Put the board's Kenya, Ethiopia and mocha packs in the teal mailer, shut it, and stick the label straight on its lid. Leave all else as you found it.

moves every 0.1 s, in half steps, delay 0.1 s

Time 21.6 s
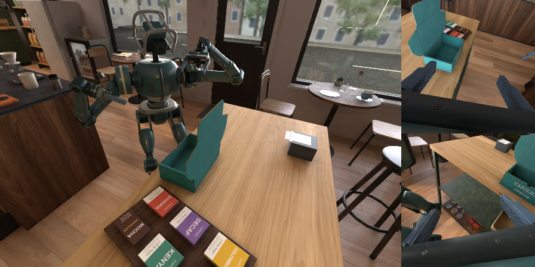C535 R407606471588545512532462413110e333645493 L492568489471545415406503534110e563592551

hold
B501499501
B502496505
B504492510
B507487515
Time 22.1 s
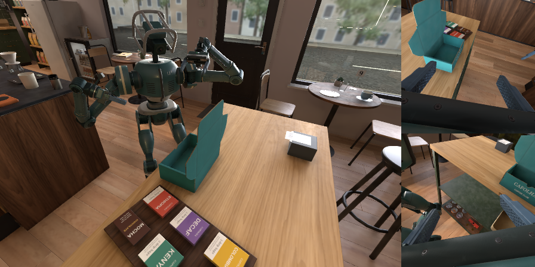C535 R407605469588545513533462413110e333645492 L492568489472545415406503533110e563592551

B509483520
B511480525
B513477529
B515474533
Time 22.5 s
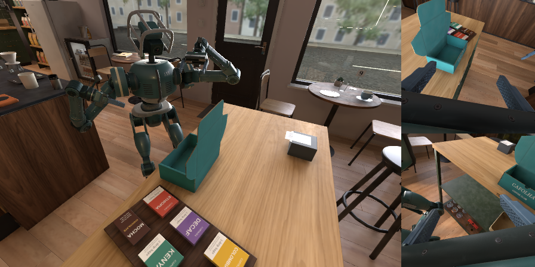C535 R408605461587545519538462416110e332645480 L491568487478545413404503526110e558592553

B516471536
B517469539
B519467542
B520465544
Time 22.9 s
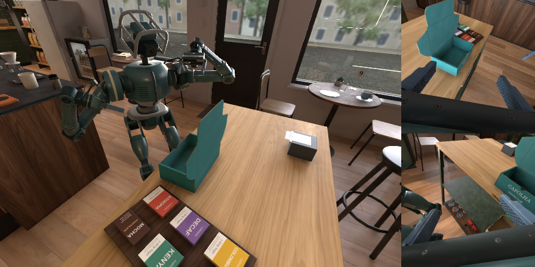C535 R410605448584545529547462421110e333645459 L490568482488545411401503515110e550592556

B521464545
B521463546
B521463547
B521463547
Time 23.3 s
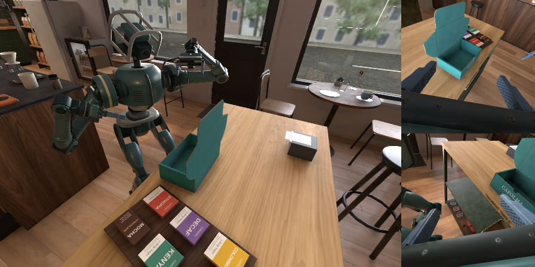C535 R416606431580545540558462428110e337645432 L490568476500545411400503501110e539592558

B521464546
B521465544
B520466543
B518467541
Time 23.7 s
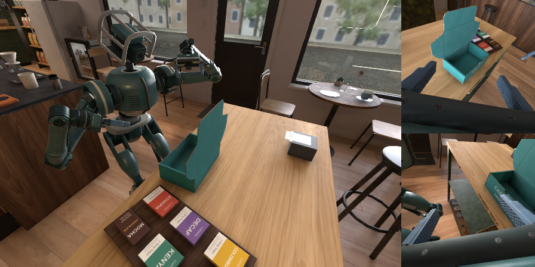C535 R423606416573545551567462437110e346645406 L490568471513545411401503488110e528592558

B517470538
B515472534
B514475530
B512479526
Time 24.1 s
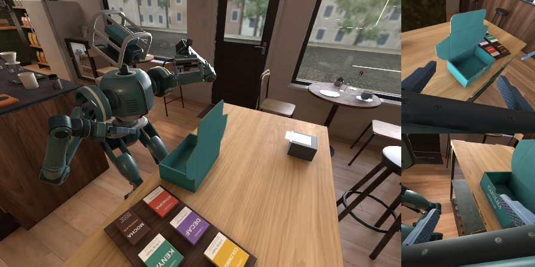C535 R430606404567546559574462445110e355645384 L491568466522545413403503477110e518592557

B510483522
B507486518
B505489513
B503494508
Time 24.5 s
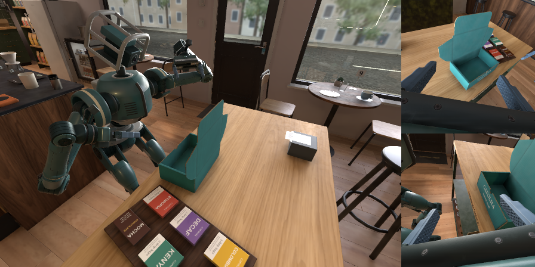C535 R435606398563545563577462449110e362645372 L492568464528545415404503471110e513592556

hold
hold
hold
hold
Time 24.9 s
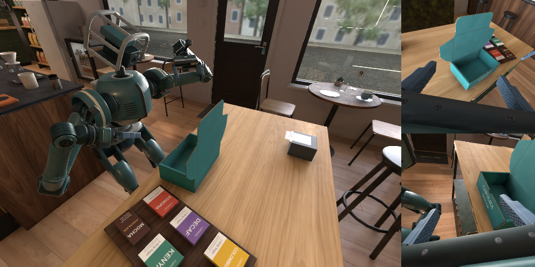C535 R436605397563545563578462450110e363645370 L492568464529545415405503470110e511592556

hold
R501500498 L501502498500500500493
R503500490502506501500 L506508494504504500500
R510502480502512504500 L514518485508508502476
R517504464505520508500 L525534473514512504500
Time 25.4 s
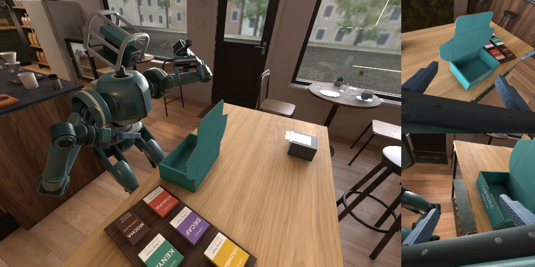C535 R436606397564545562577462448110e363645370 L492569463528546416404504471103e512592556

R527506448505528510500 L537548462520518505467
R530508439507534511500 L546556455525522506500
R529508436507536511500 L547560453526522507466
R528506435507538511500 L545558457526522507500
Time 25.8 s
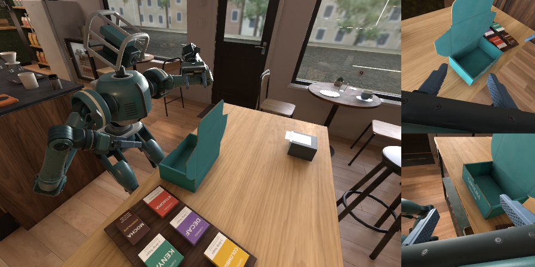C535 R441607386572548551568470433110e361642369 L500579455515558420401503484067e514597550

R528506435507538511500 L540552461523520505477
R529508436507536511500 L529538471516514505500
R528508435507536511500 L520524482510508503500
R527508437507536511500 L510510492504504500500
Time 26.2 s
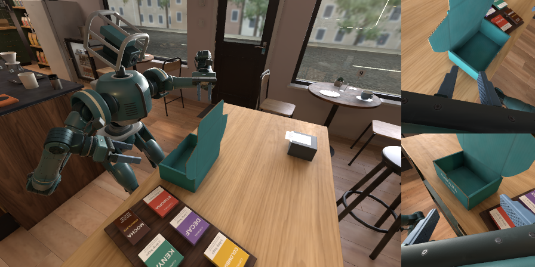C535 R447609372579552533549480415110e358638367 L508590447501571430400500499035e516600541

R527508437507538511500
R525506436507538511500
R525506436507536511500
R525508436507536511500
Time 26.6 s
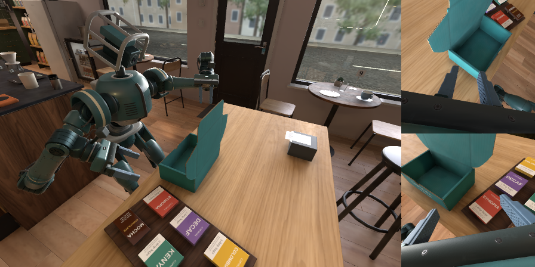C535 R453610358580558514525488404110e357631363 L509591446499573431400500501035e516600540

R525508436507536511500e511464481
R523508435507536511500e519466481
R522508436506536513500e525470482
R522508436506536513500e538480483
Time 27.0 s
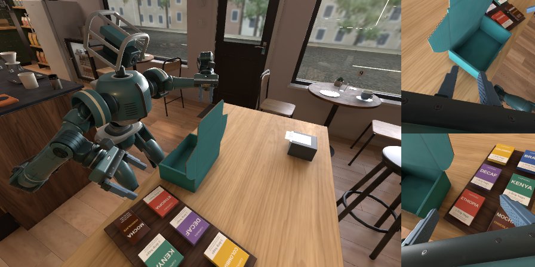C535 R458612344576565496499495400110e359623359 L509591446500573431400500501035e516600540

R524508437507536511500
R524510437507536511500
R523508439507536511500 L500500500
R521508438507538511500
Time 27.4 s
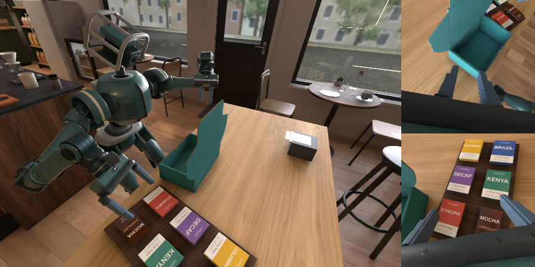C535 R463614330566573480472499404110e369619356 L509591446500573431400500501035e516600540

R521508438507538511500
R520508440507534511500
R519506446505532510500
R515504460504524509500
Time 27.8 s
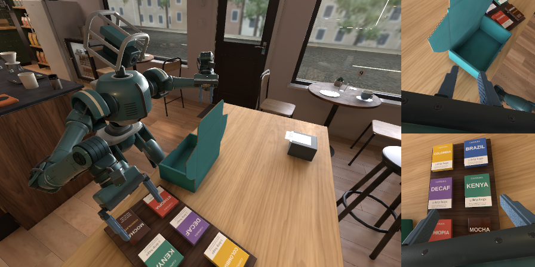C535 R467616316552579468447501415110e382617354 L509591446500573431400500501035e516600540

R508504475501516505500
R503502488501508503500
hold
hold
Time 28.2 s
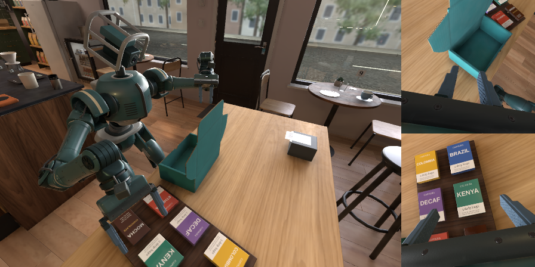C535 R469617310543582464436500423110e389615354 L509591446500573431400500501035e516600540

hold
R508512495
R516526489502500501491
R529548480503500502500
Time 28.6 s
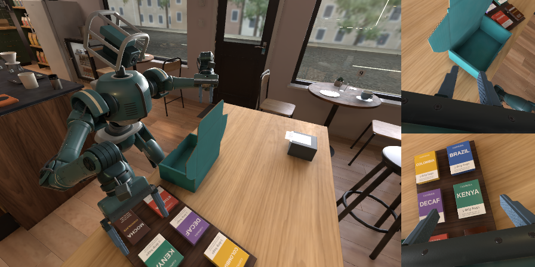C535 R471618310543583464436500423110e390615354 L509591446500573431400500501035e516600540

R538562472503498502488
R537568473502498504500
R532562477
R522554483
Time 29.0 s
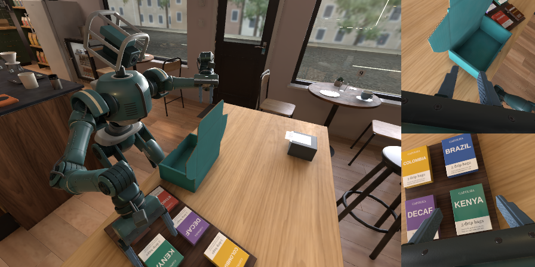C535 R478631304542584466437500422097e396617356 L509591446500573431400500501035e516600540

R513546489500500500500
R506532494
R504520498
R503510499
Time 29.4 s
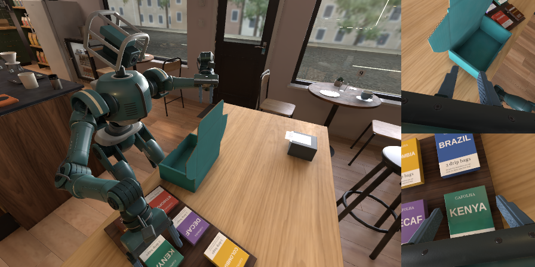C535 R481640302541585466437500422097e398620357 L509591446500573431400500501035e516600540

hold
hold
R500498500500500500472
hold
hold
